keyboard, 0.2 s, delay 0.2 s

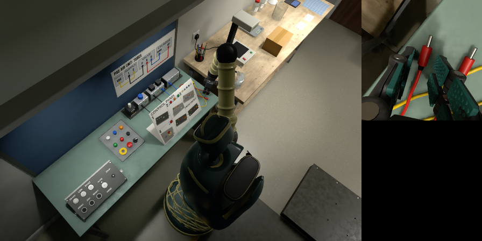R 336 1576 1171, -6 100 1, -30 0 -95, 31. Base. Camera 1603, 7 87 49, 100 -8 0

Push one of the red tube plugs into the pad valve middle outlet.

-
